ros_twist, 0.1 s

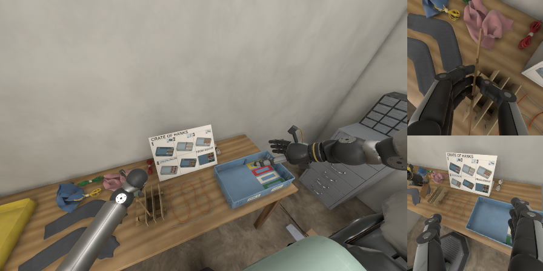R 400 -393 407, 68 38 -62, 43 -90 -8, 126, tips 0 -75 145, 23 74 147, 0 74 147, -23 74 147. L 580 198 154, 36 36 -86, 55 -83 -12, 0, tips 0 8 144, 23 -7 146, 0 -7 146, -23 -7 146. Base. Camera 134 -27 816, 72 -26 -64, -33 -94 0

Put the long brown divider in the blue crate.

right_twist: {linear: {x: 0.000, y: 0.008, z: 0.003}, angular: {x: -0.02, y: 0.00, z: 0.00}}
right_gripper: {position: 0.126}
right_thumb: {thumb_x: 0.000, thumb_y: 0.000, thumb_z: 0.000}
right_index: {index_x: 0.000, index_y: 0.000, index_z: 0.000}
right_middle: {middle_x: 0.000, middle_y: 0.000, middle_z: 0.000}
right_ring: {ring_x: 0.000, ring_y: 0.000, ring_z: 0.000}
left_twist: {linear: {x: 0.000, y: 0.007, z: -0.002}, angular: {x: 0.00, y: 0.00, z: 0.00}}
left_gripper: {position: 0.000}
left_thumb: {thumb_x: 0.000, thumb_y: 0.000, thumb_z: 0.000}
left_index: {index_x: 0.000, index_y: 0.000, index_z: 0.000}
left_middle: {middle_x: 0.000, middle_y: 0.000, middle_z: 0.000}
left_ring: {ring_x: 0.000, ring_y: 0.000, ring_z: 0.000}
cmd_vel: {linear: {x: 0.009, y: -0.097}, angular: {z: -0.11}}
